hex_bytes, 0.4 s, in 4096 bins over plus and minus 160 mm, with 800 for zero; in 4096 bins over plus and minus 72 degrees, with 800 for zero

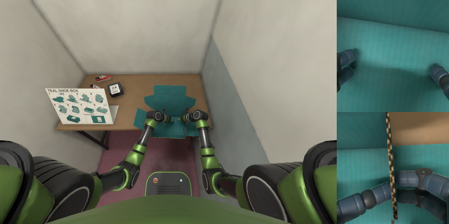R 129 818 454, 0 92 39, 100 0 -1, 0, tips 0 -5 126, 12 9 129, -12 9 130. L -29 837 454, -3 94 35, 100 3 1, 91, tips 0 55 145, 12 -52 147, -12 -55 145. Base. Head 0 57. Camera 858, 0 84 55, 100 0 0

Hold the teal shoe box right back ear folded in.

7C97FE82E800800800FFF8008008008008008008008008008008008008008008004D3800800800800800800800800800800800800800800
